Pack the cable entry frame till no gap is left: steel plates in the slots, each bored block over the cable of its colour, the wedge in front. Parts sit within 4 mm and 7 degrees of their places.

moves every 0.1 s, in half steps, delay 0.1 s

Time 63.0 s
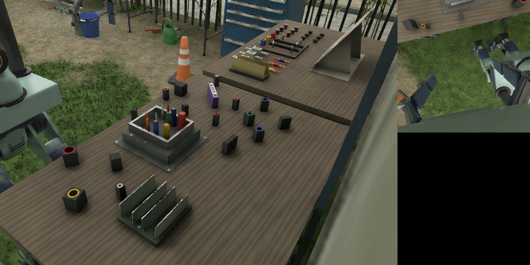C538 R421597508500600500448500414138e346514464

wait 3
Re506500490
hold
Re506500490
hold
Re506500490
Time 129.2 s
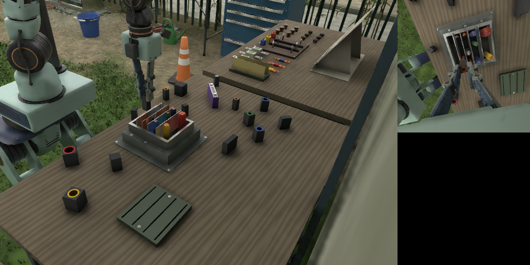C538 R469625450501600500583499444018e392515473

hold
hold
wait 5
R501502498500502500500
R502504501
R502508501
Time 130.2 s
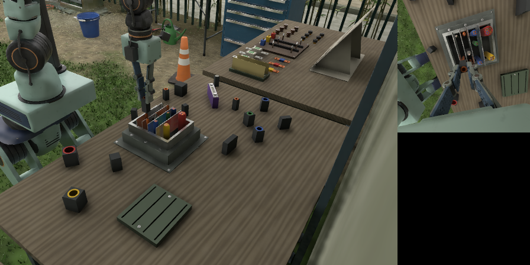C538 R469626450501600500582500443018e393515473

R500510500
R500510500
R500510500
R500510500
R500510500
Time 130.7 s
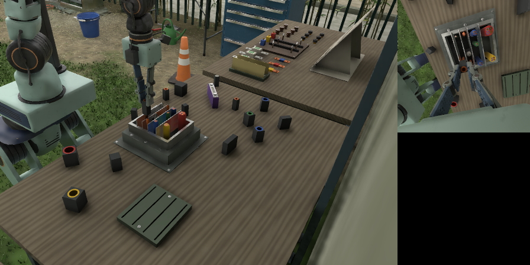C538 R469628450501600500582500443018e394516473

R500512500
R500512500
R500510500
R502510501
R502510501
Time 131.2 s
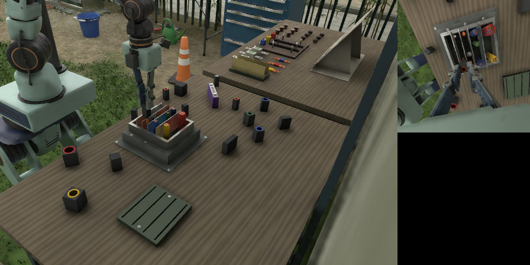C538 R469631450501600500582499443018e395516473

R500510500
R500510500
R500512500
R500512500
R502510501
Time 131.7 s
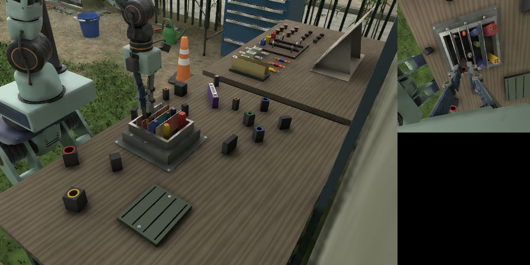C538 R469634450501600500582500443018e398516473

R502510501
R500510500
R500512500
R500512500
R502510501
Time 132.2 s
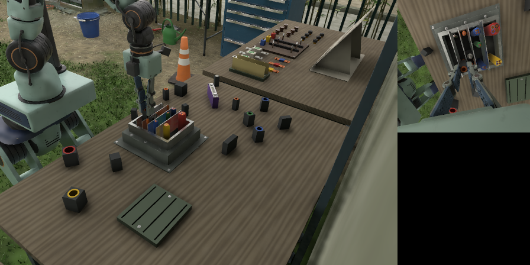C538 R468637450501600500582500443018e399517473

R502506501
R502504501500500500510
R502502501500500500507
hold
R498500499
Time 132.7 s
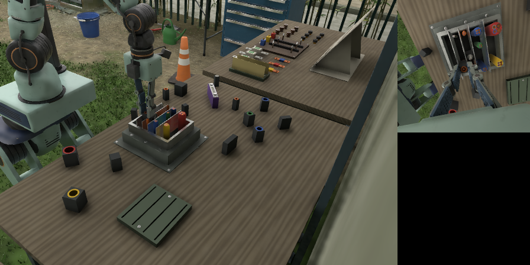C538 R469639451500600500582500443024e400517473

hold
hold
hold
R500490500
R502478501
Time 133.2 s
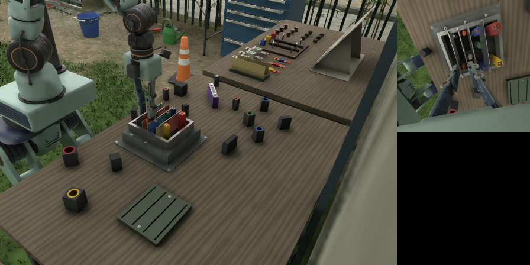C538 R469638451500600500582500443026e400517473

R502470510500502500500
R502470525500502500509
R506478552500504500500
R509488579500506500500
R514496595500508500500
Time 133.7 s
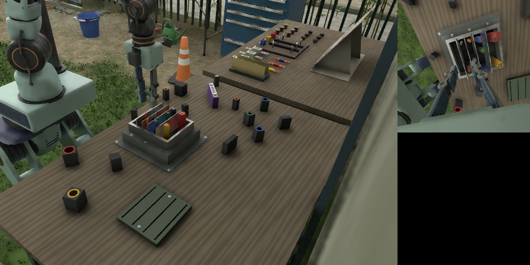C538 R470631461501600500580499441035e395516475

R516500602502510501500
R516500605502512501500
R513500605502512501500e514504530
R513502605502512501500
R515506607500512500500
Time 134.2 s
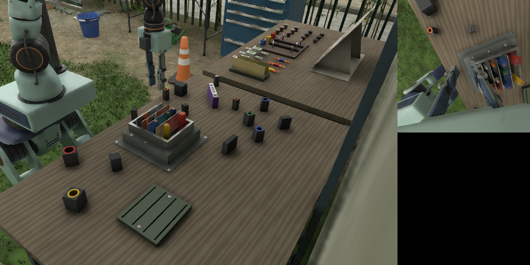C538 R474632490500600499574500433035e398517482

R516512602501514498500
R514518601503514500500
R512530591503512500500
R511540577503510500500
R507544553501508498500
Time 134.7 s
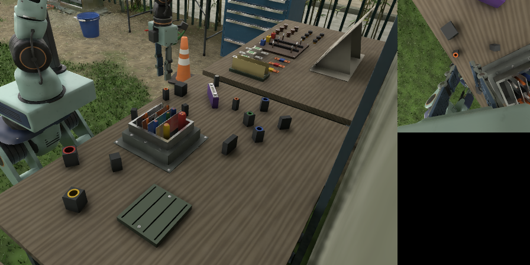C538 R477638515500600500565500424035e407521491

R505544531501506498500
R502536513
R500528503
R500516500
R500510500
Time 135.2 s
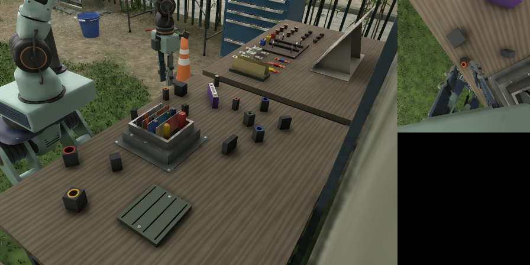C538 R478647519500600500563500423035e412523495

R500504500
hold
hold
R498508499
R498516499
R498524499
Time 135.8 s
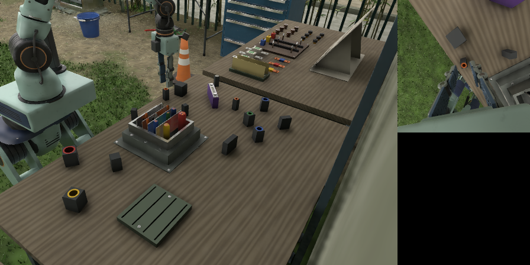C538 R478649519500600500563500423035e413524496

R501528498
R501526498
R500518500
R500510500
R500506500
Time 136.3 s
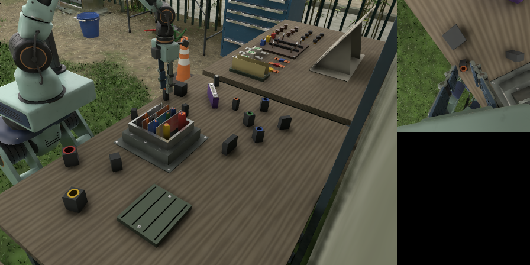C538 R478655519500600500563500423035e416526497

hold
hold
R498500499500500500465
hold
R500500500
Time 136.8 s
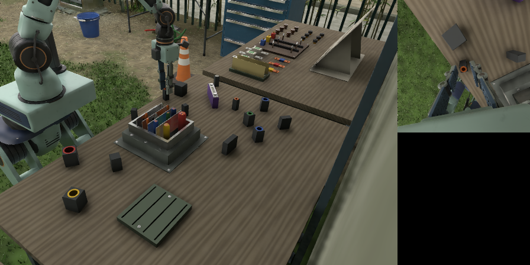C538 R478655519500600500563500423032e416526497

hold
hold
hold
hold
hold
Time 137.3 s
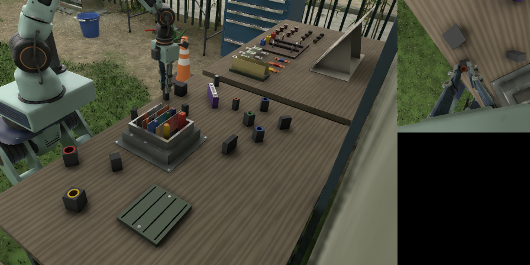C538 R478655519500600500563500423018e416526497

hold
Re506500490
Re510500479
Re511500475
Re511500475
R500492500
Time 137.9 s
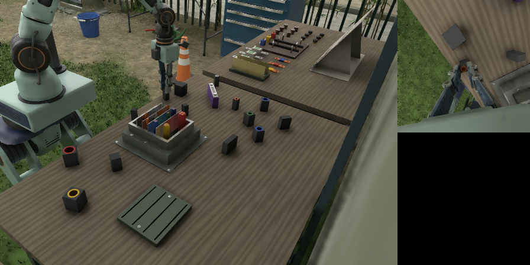C538 R478655519500600500563500423018e418526492

R500480500
R498460499500502500500
R500440494499508502500
R499424486499516502500
R497416476500522500500
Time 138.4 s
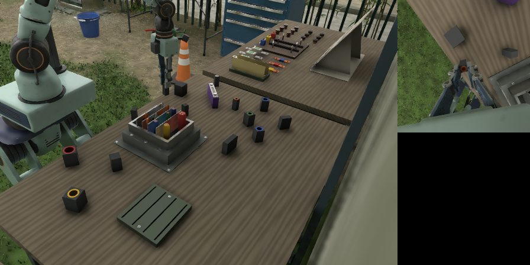C538 R478647518500600500561500421018e413523490

R495418459500530500500
R495424444500536500500
R493438431499538502500
R492452420499538502500
R491466414499538502500
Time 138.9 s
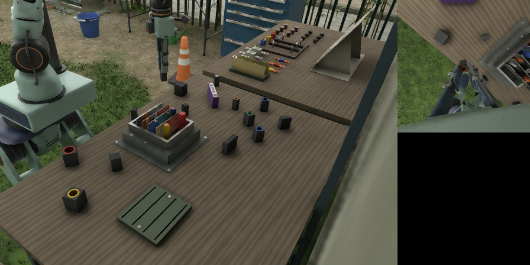C538 R476625504500600500533500406018e398517481

R500500500500500500500
hold
hold
hold
hold
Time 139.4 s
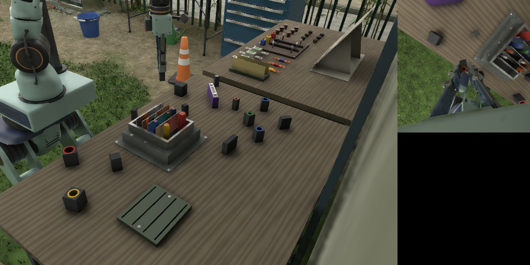C538 R476624502500600499529499404018e398517481

R502498501
R500490500
R500482497
R506482487500504500500
R516486472500510500500
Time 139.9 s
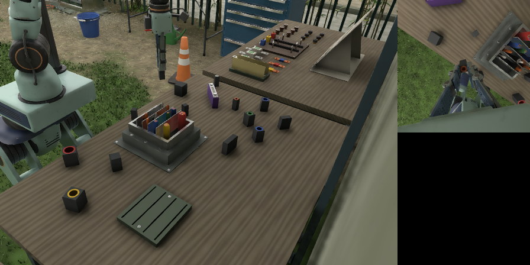C538 R476621501500600500529500404018e397516480

R530494446500520500500
R536498426500528500500
R531500411500534500500
R522500403500538500500
R504502399500538500500
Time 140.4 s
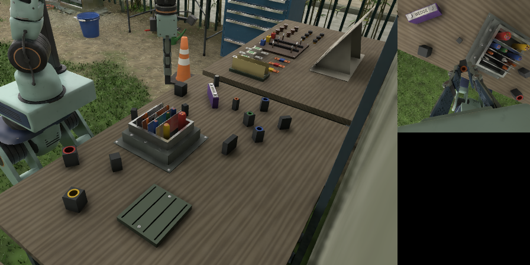C538 R483620486500600500509500400018e401517479

R487502397498538499500
R469500400498538499500
R458500407497538500500
R459502415499538502500
R462506424499538502500
